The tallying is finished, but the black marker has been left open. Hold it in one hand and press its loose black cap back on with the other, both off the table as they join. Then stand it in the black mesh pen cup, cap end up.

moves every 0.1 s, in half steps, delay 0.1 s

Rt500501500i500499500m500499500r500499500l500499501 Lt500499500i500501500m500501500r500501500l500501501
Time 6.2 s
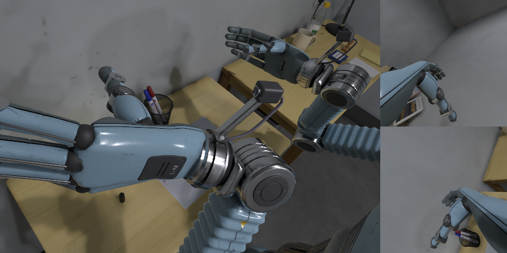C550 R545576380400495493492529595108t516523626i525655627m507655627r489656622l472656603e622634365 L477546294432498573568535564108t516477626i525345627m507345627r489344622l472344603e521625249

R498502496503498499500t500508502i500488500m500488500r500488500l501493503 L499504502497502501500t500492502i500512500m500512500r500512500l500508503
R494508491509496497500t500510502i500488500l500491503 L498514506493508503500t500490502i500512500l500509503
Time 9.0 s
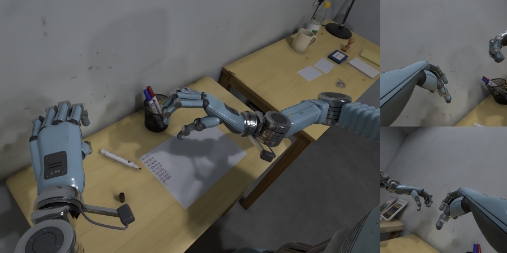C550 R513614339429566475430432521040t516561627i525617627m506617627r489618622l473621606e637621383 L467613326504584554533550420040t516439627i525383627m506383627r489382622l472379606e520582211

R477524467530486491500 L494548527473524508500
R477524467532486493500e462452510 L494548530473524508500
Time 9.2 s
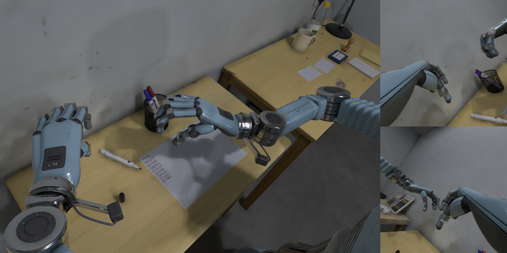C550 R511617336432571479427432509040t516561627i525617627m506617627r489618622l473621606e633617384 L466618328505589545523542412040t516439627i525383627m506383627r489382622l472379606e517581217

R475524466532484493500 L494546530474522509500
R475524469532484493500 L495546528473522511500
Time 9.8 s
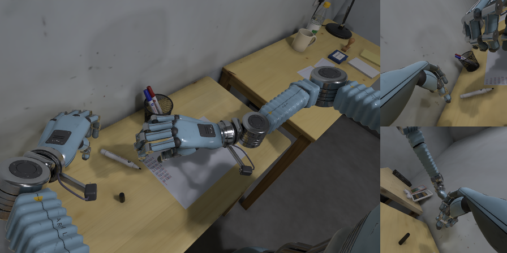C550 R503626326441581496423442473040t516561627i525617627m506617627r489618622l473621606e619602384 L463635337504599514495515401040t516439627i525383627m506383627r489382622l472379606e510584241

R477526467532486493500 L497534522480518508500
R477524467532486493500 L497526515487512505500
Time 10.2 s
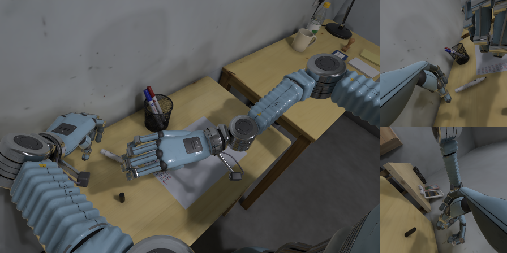C550 R497632319445583510424456452040t516561627i525617627m506617627r489618622l473621606e608592380 L463643340500600501482501402040t516439627i525383627m506383627r489382622l472379606e509587258

R481530470533486491500
R484532474532484493500
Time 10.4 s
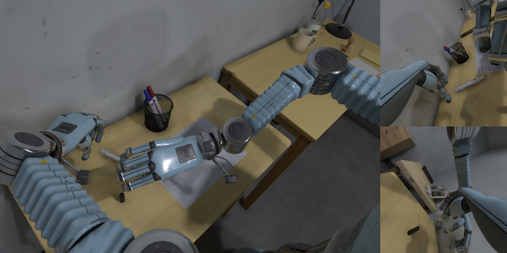C550 R495635316448583517426465443040t516561627i525617627m506617627r489618622l473621606e603585376 L462643340500600500482500402040t516439627i525383627m506383627r489382622l472379606e509587260

R487534479530484491500
R492538483530486491500e459454453
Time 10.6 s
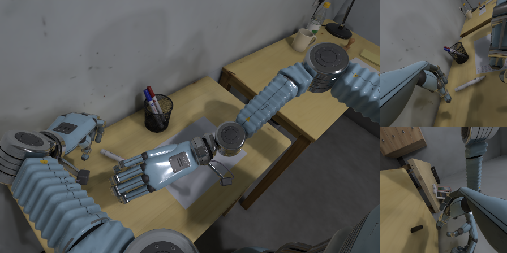C550 R493639313449582524429475434040t516561627i525617627m506617627r489618622l473621606e598580372 L462643340500600500482500402040t516439627i525383627m506383627r489382622l472379606e509587260

R496540488531486494500 L501498498
R499540494531486494500
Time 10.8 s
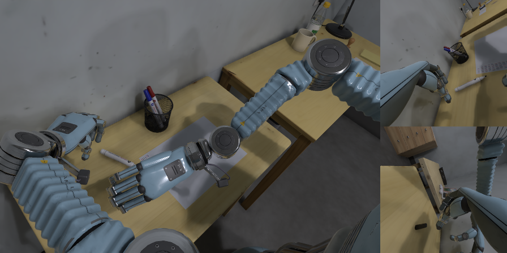C550 R493643312449581530432485428040t516561627i525617627m506617627r489618622l473621606e593576367 L462643340500600500482500402040t516439627i525383627m506383627r489382622l472379606e509587260

R499536497523490494500
R501526498518494495500
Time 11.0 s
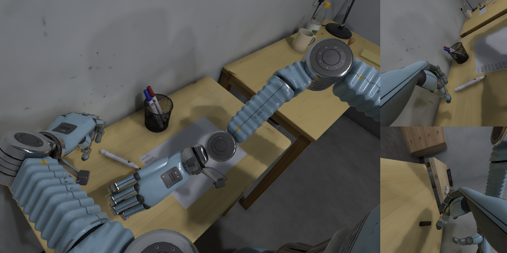C550 R492648312449578537436494424040t516561627i525617627m506617627r489618622l473621606e590573363 L462643340500600500482500402040t516439627i525383627m506383627r489382622l472379606e509587259

R503514499509496497500
hold
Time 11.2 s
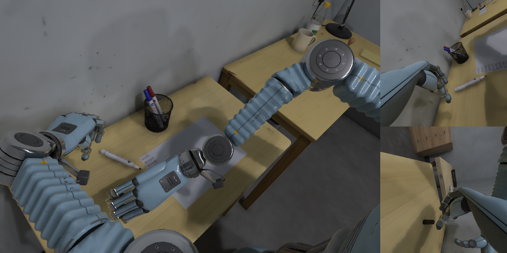C550 R492650312450577540437500422040t516561627i525617627m506617627r489618622l473621606e588571359 L462643340500600500482500402040t516439627i525383627m506383627r489382622l472379606e509587259

R501500498
R501498498500500500500
hold
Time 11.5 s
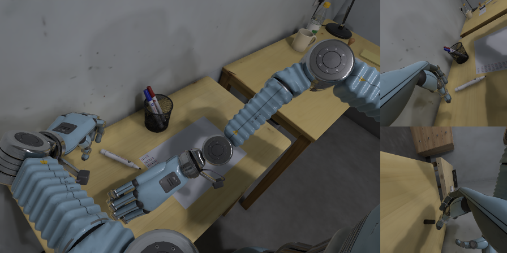C550 R492650312450577540438500422040t516561627i525617627m506617627r489618622l473621606e588571359 L462643340500600500482500402040t516439627i525383627m506383627r489382622l472379606e509587259

hold
hold
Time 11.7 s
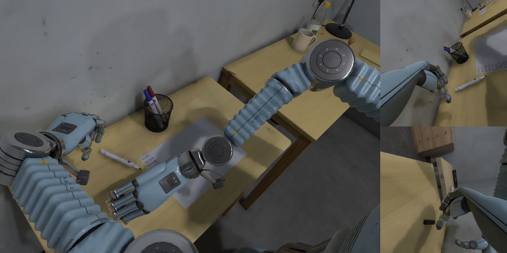C550 R492650312450577540438500422040t516561627i525617627m506617627r489618622l473621606e588571359 L462643340500600500482500402040t516439627i525383627m506383627r489382622l472379606e509587259

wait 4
R495514504t500501500r500496500l500496500
R487530508t500504500i500497500m500498500
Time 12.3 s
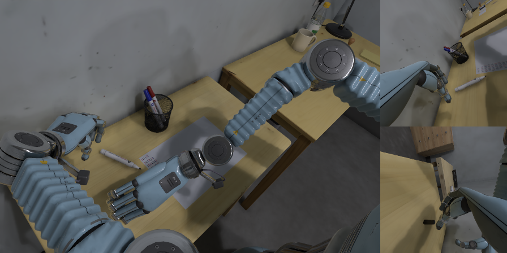C550 R492650312450577540438500422040t516561627i525617627m506617627r489618622l473621606e588571359 L462643340500600500482500402040t516439627i525383627m506383627r489382622l472379606e509587259

R481542514t500504499i500496500m500496500
R479544517t500505500i500496500m500498500
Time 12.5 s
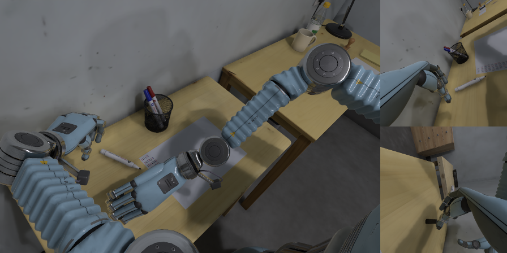C550 R491654313450577540438500422038t516562627i525616627m506617627r489615622l473617606e587575359 L462643340500600500482500402040t516439627i525383627m506383627r489382622l472379606e509587259

R484538513t500501499i500499500m500498500
R490526508
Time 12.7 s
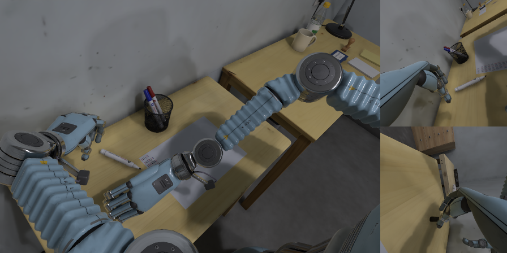C550 R488659315450577540438500422033t516565627i525613627m506615627r489615622l473617606e587580358 L462643340500600500482500402040t516439627i525383627m506383627r489382622l472379606e509587259

R495514504t500499500
hold
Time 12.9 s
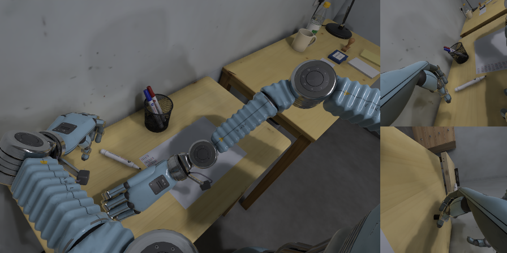C550 R487662315450577540438500422032t516565627i525613627m506614627r489615622l473617606e587584357 L462643340500600500482500402040t516439627i525383627m506383627r489382622l472379606e509587259

L502500501
Rt500504500i500495500m500495500r500495500l500495500
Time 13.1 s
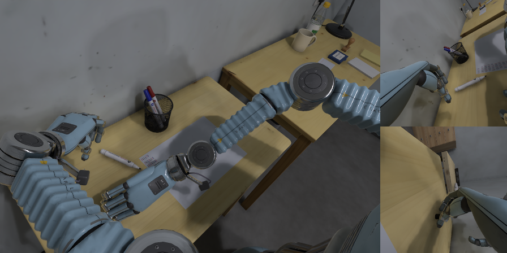C550 R487663316450577540438500422032t516565627i525613627m506614627r489615622l473617606e587585357 L462643340500600500482500402040t516439627i525383627m506383627r489382622l472379606e509587259

Rt500504501
Rt500504501i500495500m500495500r500495500l500495500
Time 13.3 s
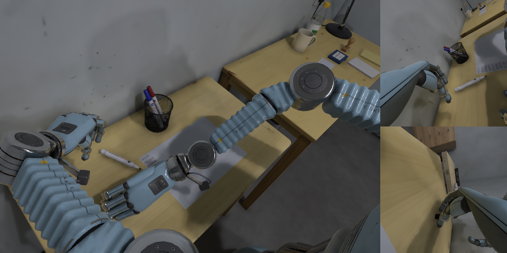C550 R487663316450577540438500422028t516567627i525611627m506611627r489612622l473614606e587585357 L462643340500600500482500402040t516439627i525383627m506383627r489382622l472379606e509587260

Rt500506499i500495500m500495500r500495500l500495500
Ri500495500m500495500r500495500l500495500
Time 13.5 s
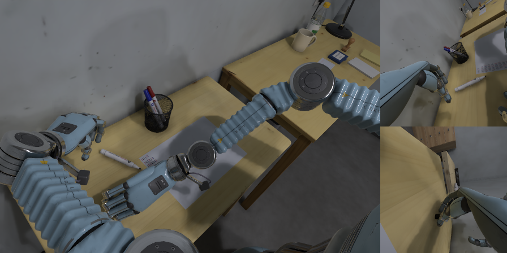C550 R487663316450577540438500422022t516570628i525608627m506608627r489609622l473611606e587585357 L462643340500600500482500402040t516439627i525383627m506383627r489382622l472379606e509587260

Ri500495500m500495500r500495500l500495500
Ri500495500m500495500r500495500l500495500
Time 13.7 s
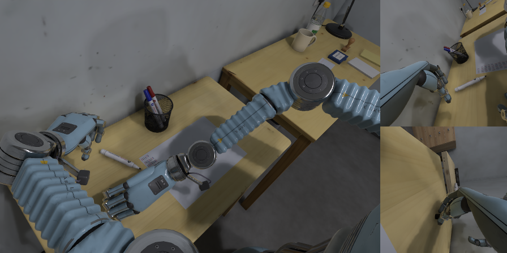C550 R487663316450577540438500422015t516573626i525605627m506605627r489606623l473608606e587585357 L462643340500600500482500402040t516439627i525383627m506383627r489382622l472379606e509587260

Ri500495500m500495500r500495500l500495500
Rt500498500i500499500m500495500r500495500l500495500
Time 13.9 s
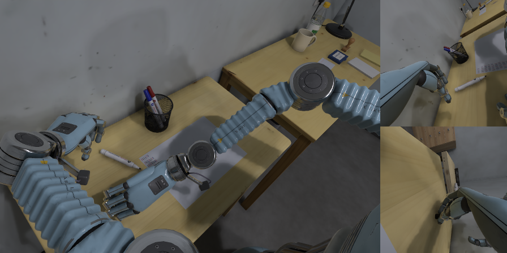C550 R487663316450577540438500422010t517575627i525602628m506602627r489603623l473604606e587585357 L462643340500600500482500402040t516439627i525383627m506383627r489382622l472379606e509587260

Rt500502499i500503500m500504500r500499500l499500500
Rt501511495i499499498m500504499l500502500
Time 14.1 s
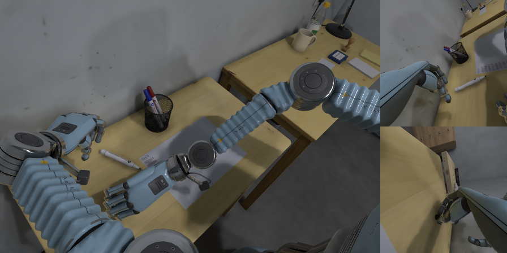C550 R487663316450577540438500422011t516573627i525601628m506599627r489600623l472601606e587585357 L462643340500600500482500402040t516439627i525383627m506383627r489382622l472379606e509587260

Rt501514494i499495498m500501499l500502500
Rt500510497i499493498m500496499r500498500l501498500
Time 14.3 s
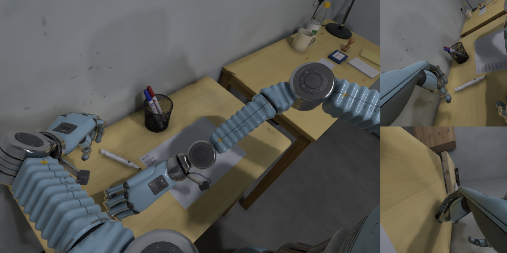C550 R487663316450577540438500422008t517579625i525603627m506604627r489601623l472603606e587585357 L462643340500600500482500402040t516439627i525383627m506383627r489382622l472379606e509587260

Rt500508498i499491498m500495499
Rt501509498i499491498m500495499l500498500
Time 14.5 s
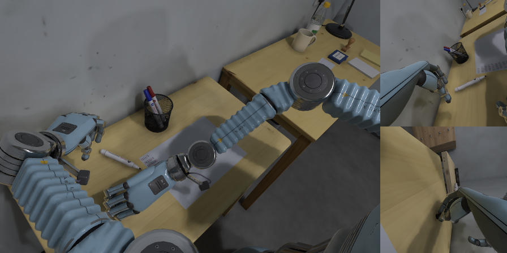C550 R487663316450577540438500422006t516580625i525603627m506603627r489600623l473602606e587585357 L462643340500600500482500402040t516439627i525383627m506383627r489382622l472379606e509587260

hold
Rm500495499
